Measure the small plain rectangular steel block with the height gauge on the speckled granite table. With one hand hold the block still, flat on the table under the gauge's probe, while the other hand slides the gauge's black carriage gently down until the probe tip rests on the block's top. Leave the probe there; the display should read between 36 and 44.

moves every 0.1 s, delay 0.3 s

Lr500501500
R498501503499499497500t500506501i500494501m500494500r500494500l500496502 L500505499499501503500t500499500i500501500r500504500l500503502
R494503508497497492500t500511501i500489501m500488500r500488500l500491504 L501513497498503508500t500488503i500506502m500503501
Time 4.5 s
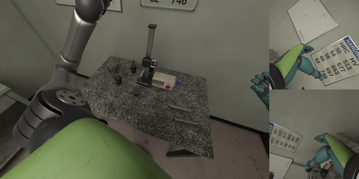C553 R596555296445489583582514556096t515488623i521606624m504606625r487607622l472604602e580628200 L486509390577487563563496422096t515512623i521394624m504394625r487393622l472396602e412580339

R488505516496496487500t500511501i500488501m500488500r500488500 L502525495497505512500t500498501i500502501m500503500l500501501
R482508524495495484500t500512500i500488500m500488500r500488500 L503538492497506515500t500500501i500501500m500503499l500501500
R479510529495494483500t500512500i500489500m500488500r500488500l501495503 L503546490496506516500t500503499m500502499e490525478
R478511530495494483500t500512500i500490500m500488500r500488500l501490503 L504549490496506516500m500501500e489524476
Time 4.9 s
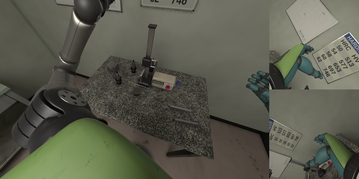C553 R593557300441498581581507559082t515498624i521595626m504595625r488596622l472596606e584626201 L487515389580497560560500420093t515505625i521398625m504396626r488397622l472398604e409583336

R477511531494494482500t500512500i500489500m500488500r500489500l500488502 L504550489496506516500i500497499e490524475
R476511532494494482500t500510500i500495500m500498500r500495500l500490501 L504551490496506516500e490522475
R476511531494495483500t500499500i500499500m500499500l500498500 L505551490496506517500e489517475
R476511531495495483500t500501500i500498500m500498500r500498500l500496500 L505551489496506517500e488513476
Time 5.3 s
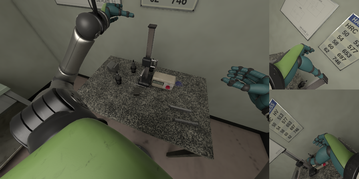C553 R583563313436521574574492566053t515513624i521581626m504580625r488581622l473586609e589622209 L489538384583520552551510414094t515508624i521402626m504398625r487397622l473402606e405594326

R476510532495494482500t501511498i500491499m500494499 L505551490496506516500e488510477
R475511532494494482500t500502500i500498500m500498500l500498500 L506551490496506516500e488506479
R475511532494495483500t500508499i500496499m500497499l500499500 L506551490496506516500e488502482
R476510531495495483500t499495500i500503500m500501500 L505550490496506516500e488499485
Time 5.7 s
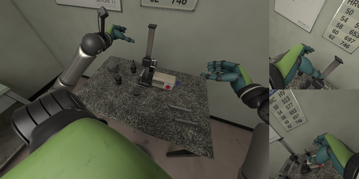C553 R573568327439544566564479574042t515519624i521575625m504577625r488577622l472580609e593616220 L491561379580543542539516410094t515508624i521401626m504398625r487397622l473402606e400601315

R475510531495494483500t500496500e511473526 L505551490496506517500e489497488
R475511532495494483500e518463524 L506551490496506517500e491495492
R477512532495495482500e511465527 L506551490496506516500e492493497
R476512531495495483500e498472531 L506551490496506516500e494493500
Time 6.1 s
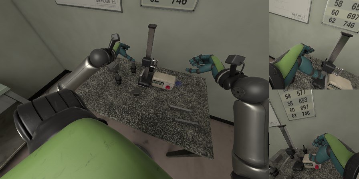C553 R562574340447564556550471581041t515519624i521575625m504576625r488577622l472579609e595606233 L492585374570564533526519406094t515508624i521401626m504398625r487397622l473402606e395601308

R474512531494494483500 L506552489496506516500e498493504
R475512531495494482500 L506551489496506516500e501495507
R475511531495495482500 L505550490496506516500e504498510
R475511531495495483500 L505549490496506517500e508502511
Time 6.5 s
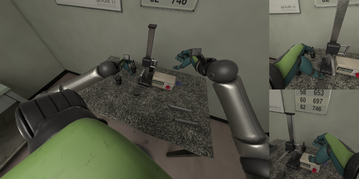C553 R553581354462581545535467588044t515517624i521576625m504577625r488577622l472579609e596593246 L495608369554581523513519403094t515508624i521401626m504398625r487397622l473402606e393598308

R477511529496495485500e486468528 L505546490497505514500e510507508
R480510525497496489500e491463522 L505542491497504510500
R484508521498498493500e492469517 L504537491498503507500
R487508518e491478513 L503530493
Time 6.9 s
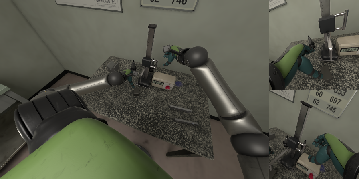C553 R543586368481591536518467593044t515517624i521576625m504577625r488577622l472579609e589581260 L496630364535593514500515401094t515508624i521401626m504398625r487397622l473402606e396599311

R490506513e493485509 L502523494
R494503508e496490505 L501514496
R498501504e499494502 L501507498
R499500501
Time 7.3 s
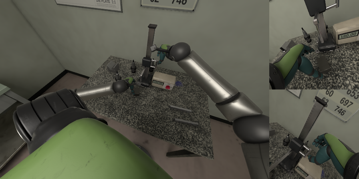C553 R537590376486593534514468594044t515517624i521576625m504577625r488577622l472579609e585570266 L497644360530595512497514401094t515508624i521401626m504398625r487397622l473402606e399604308

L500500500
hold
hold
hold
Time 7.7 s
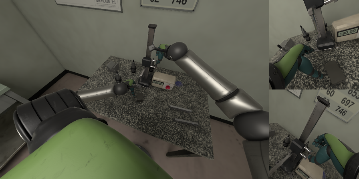C553 R536590377486593534515468594044t515517624i521576625m504577625r488577622l472579609e585568267 L498646360530595512497514401094t515508624i521401626m504398625r487397622l473402606e399605308

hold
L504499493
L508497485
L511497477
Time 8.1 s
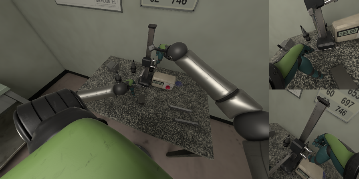C553 R536590377485593534515468594044t515517624i521576625m504577625r488577622l472579609e585568267 L498646360530595512497514401094t515508624i521401626m504398625r487397622l473402606e399605307

L513498472
L514499472500501500500
L514500472
L511501478e509511493
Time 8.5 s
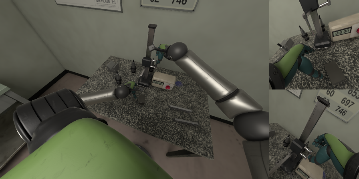C553 R536590377485593534515468594044t515517624i521576625m504577625r488577622l472579609e585568267 L502645351530595512497514401094t515508624i521401626m504398625r487397622l473402606e402611304

L507501485
L503500493
hold
L500500500
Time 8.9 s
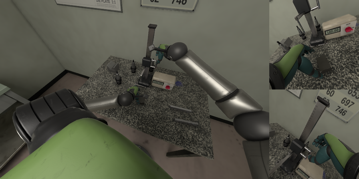C553 R536590377485593534515468594044t515517624i521576625m504577625r488577622l472579609e585568267 L507645341530595512496514401094t515508624i521401626m504398625r487397622l473402606e406616301

hold
R500501501t500503500i500498500m500498500r500497500l500497500 L501502500t500495500i500498499m500503500r500503500l500504502
R501505502t500505500i500495500m500496500r500495500l500494500e500499500 L504507500t500490500i500503499m500509500r500508500l500509503
R501510503m500496500r500495500e501497500 L506513500t500487500i500506499m500512500r500512500l500511503
R501513503t500504500i500496500m500496500r500495500l500495500e502495500 L507518500500499500500t500487500i500507499m500512500r500512500l500505502
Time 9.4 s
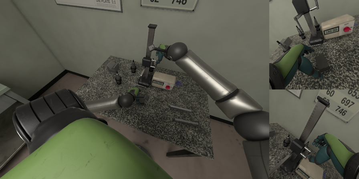C553 R536590377485593534515468594043t515518624i521575625m504576625r488576622l472578609e585568267 L507645340530595512496514401092t515507624i521401626m504399625r488398622l473403606e407616300

R500513502500499500500i500496500m500496500r500495500l500495500e503493500 L507519500t500493500i500509499m500510500r500511500l500503500
R500510502t500503500i500496500m500496500r500495500l500495500e502493500 L505516500t500495500i500509500m500505500r500505500l500502500
R500507501t500503500i500496500m500496500r500495500l500495500e501495500 L504511500i500504500m500499500r500503500
R500504500t500503500i500496500m500496500r500495500l500495500e501498500 Lt500493500i500502500m500502500r500504500l500502500
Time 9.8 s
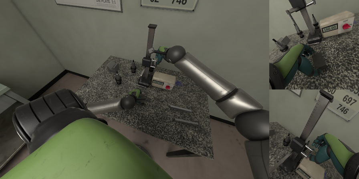C553 R536595378485593534514468594032t515523624i521570625m504571625r488569622l472571609e585566267 L510652340530595512497514401065t515492624i521410625m504413625r488413622l473413610e409619298

Rt500503500i500496500m500496500r500495500l500495500e501499500 Lt501480498i500509500m500506499
Rt500503500i500496500m500496500r500495500l500495500 L500500500t502468495i500516499m500511499
Rt499504500i500495500m500496500r500494500l500495500 Li500517499
Rt499504500i500495500m500496500r500495500l501496500 Lt502473496i500516499r500502500l500502500
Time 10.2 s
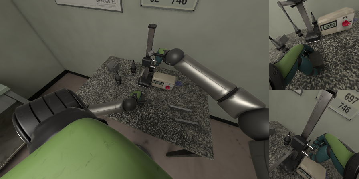C553 R536597378485593534514468594024t516526624i521564625m504566625r488563622l472564609e585565267 L511655340530595512497514401061t515489624i521413625m504413625r488418622l473416609e410620297

Rt500504500i500501500m500496500 Lt501478497i500513500m500510499
Rt500504500m500496500l500499500 L500501501t501482498i500511500m500507499
Rt500504500i500501499m500496500 L500501502t501485498i500509499m500506499
Rt500504500m500497500 L498501506t501487499i500508500
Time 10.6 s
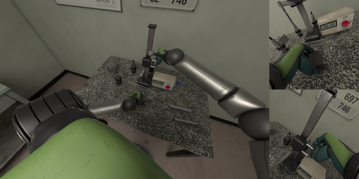C553 R537597378485593534514468594016t515530624i521562626m504561625r488557622l472559609e586565267 L511655340530595512497513401060t515489624i521414625m504414625r488419622l473418609e410620297

Rt500504500m500498500 L496501513i500507500
Rt501511497i500494499m500498499r500499500l500499500 L494501520t500487499i500505500m500504500
Rt502521491i499488496m500495497 L492501526t499487499i500504500m500503500
Rt503525488i499486495m500493496 L492501528t498486499
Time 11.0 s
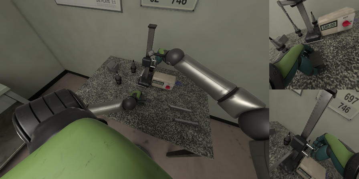C553 R537597378485593534514468594010t515535624i521563625m504557625r488556622l472559609e585565267 L510655343530595512497513401061t517491624i521415626m504415625r488420622l473419609e410620299

Rt503524489i499486495 L492501527e496490513
Rt503527487i500484494m501493497 L494501521e496492511
Rt503529485i500482493m501492497 L495501514
Rt503531483i499481492m501492496 L497502508
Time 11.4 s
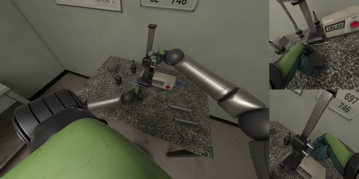C553 R536598378485593534514468594005t516538623i520562625m504556624r488555622l472558609e585565267 L507655353530595512496513401061t516491624i521415626m504415625r488420622l473419609e408616304

Rt503532483i499479492m501490496r500498500l500498500
Rt502531484
Ri500480492m500491496
R499500501t500528486i498482492m500493496 Lt499486499i499507500m500505499
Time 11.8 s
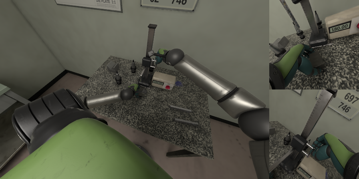C553 R537598378485593534514468594004t517539623i520561625m504555624r488555622l472557609e586565267 L506655357530595512497513401061t516491624i521415626m504415625r488420622l473419609e407614305

R498505501t499526488i498483493m500495497e500500500
R498511501t499523490i498484494m500497499 Lt499486499
R499519502e499506500 Li500508500
R499525502t499522490e498510499 Lt499485499i500509500m501507500
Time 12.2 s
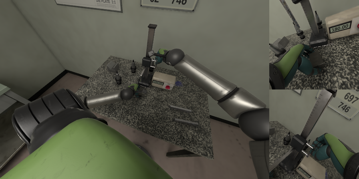C553 R537598378485593534514468594003t517539623i522561625m504553624r488554622l472556609e586565267 L506655357530595512497514401061t516490624i521414626m504414625r488420622l473419609e407614305

R499527502t498522491i499485495e497514499 Lm501507499
R499527502t498521491m501498499e496515499
R499528502e496515499 Lm500508499
R499528502t498520491i500487495e495515499 Li499510499
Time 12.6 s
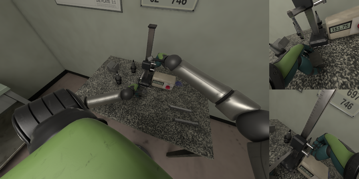C553 R537607378485593534514468594004t517538623i521561625m504553624r488554622l472556609e585569267 L506655357530595512497514401060t516489624i521413626m504413626r488420622l473419609e407614305

R499527502e494515499
R499526502e494515499
R499524502t497522491i499486495e494513499
R499520502t498523490i499485494e495511499 L500501499t499488499i500509500m500507499
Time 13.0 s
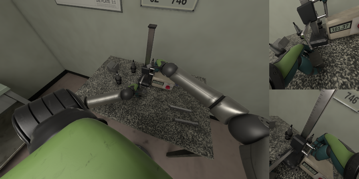C553 R537618378485593534515468594004t517538623i521561625m504553624r488554622l472556609e583575266 L506655357530595512497514401060t516488625i521413625m504413625r488420622l473419609e407614305

R499515502e495508500 Lt499489499
R499510502e497505500
R499505502 Lm501507499
R499503502t497524489 Lt499490499i500508500
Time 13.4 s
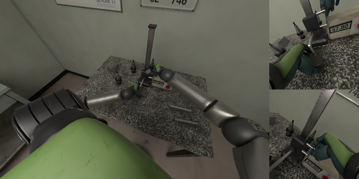C553 R537626378485593533515469594004t517538623i521561625m504553624r488554622l472556609e582579265 L506655357530595512497513401060t516488624i521413625m504413625r488420622l473419609e407614305

hold
hold
R499503502 Lt499488499i500509500
R499504502
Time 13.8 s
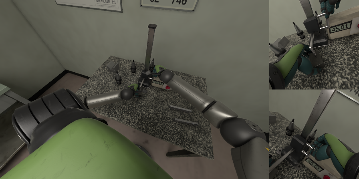C553 R537628378485593534515469594004t517538623i521561625m504553624r488554622l472556609e581580265 L506655357530595512497514401061t516489624i521413625m504413625r488420622l473419609e407614305

R499504502
R499504502
R499504502
R499503502
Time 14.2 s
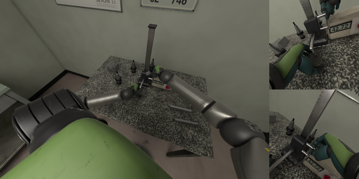C553 R537629378485593534515469594004t517538623i521561625m504553624r488554622l472556609e581580265 L506655357530595512497514401061t516489624i521413625m504413625r488420622l473419609e407614305

Rt496524490i499484494
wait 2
Rt497512495i500492497m500499499 Lt500494500i500505500m500504500
Rt500500499i501500500m500499500 Lt501500500i500501500m500501500
R499502503t500499500i500501500m500501500r500501500l500501500 Lt500501500i500499500m500499500r500499500l500499500
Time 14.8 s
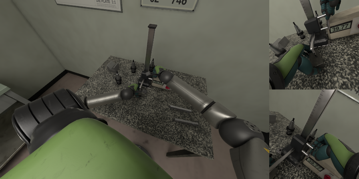C553 R537629378485593534515468594004t517538623i521561625m504553624r488554622l472556609e581581265 L506655358530595512497514401061t515488624i521413625m504413625r488420622l473419609e407614305

R499501502t500499500i500502500m500502500r500502500l500502500 Lt500502500i500499500m500499500r500498500l500498500
Rt499500500i500502500m500503500r500503500l500503500 Lt500502500i500498500m500498500r500497500l500497500
R500499500t500499499i500503500m500503500r500504500l500504500 L500499500t500503500i500498500m500498500r500496500l500497500
R500495500t499492500i500508500m500512501r500508499l500512500 L498495500t500510500i500492500m500492500r500487500l500491499
R500489499t498484500i500513500m500515501r500513500l499516500 L496488500t500515500i500488500m500487500r500482500l500487497
